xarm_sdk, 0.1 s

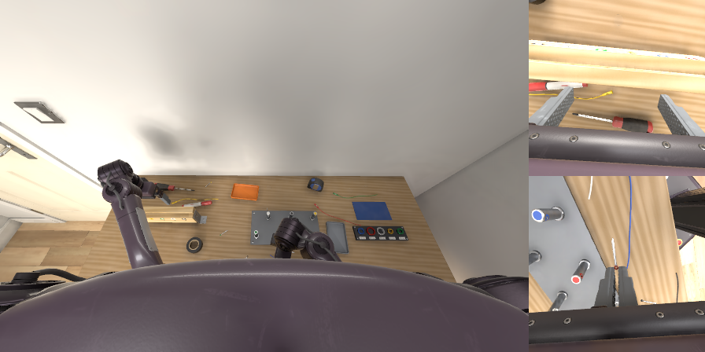R 244 -65 103, 0 0 -100, -96 28 0, 4. L 416 449 132, 0 0 -100, 0 100 0, 110. Base. Head 0 57. Camera 123 1 785, 54 0 -84, 0 -100 0
right.set_servo_cartesian([244.4, -64.8, 102.8, 179.9, 0.2, -106.0])
right.set_gripper_position(33)
left.set_servo_cartesian([416.5, 449.3, 132.0, -179.9, -0.1, -180.0])
left.set_gripper_position(850)
base.move(0.0, 0.0, 0.0)
head.move(0.1, 57.3)

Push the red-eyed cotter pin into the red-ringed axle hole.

right.set_servo_cartesian([244.3, -65.0, 102.6, 179.8, 0.1, -83.4])
right.set_gripper_position(2)
left.set_servo_cartesian([416.5, 449.2, 131.9, -179.9, -0.1, -180.0])
base.move(-0.1, -0.1, 0.0)
